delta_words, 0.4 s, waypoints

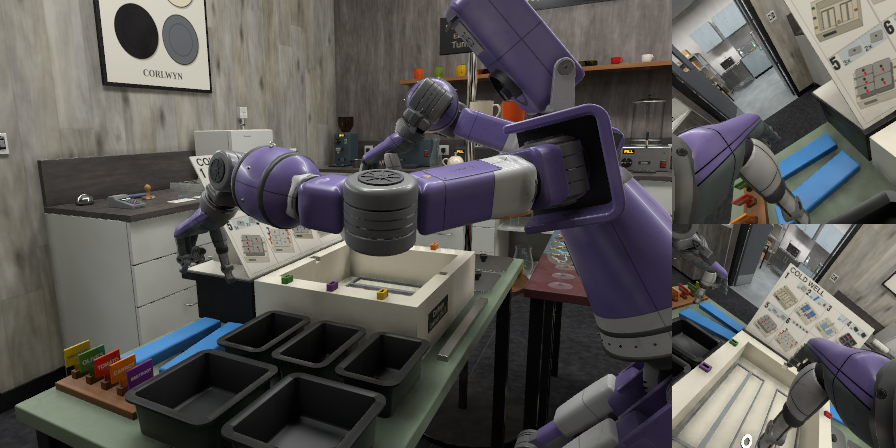R 91 143 1020, 0 100 0, -88 0 48, 72, tips 15 -12 123, 15 106 124, 6 44 74, -10 40 66. L -249 255 863, 0 100 5, 87 2 -49, 72, tips 15 12 123, 15 -106 124, 6 -43 74, -10 -40 66. Base. Camera 426, 0 19 98, 100 2 0

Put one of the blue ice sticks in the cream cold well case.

R right 0 close 1t500500500i500500500m500500500r500500500 L left 8 up 4 tipnear 1 tipleft 2 close 1t500500500i500500500m500500500r500500500 B500500500
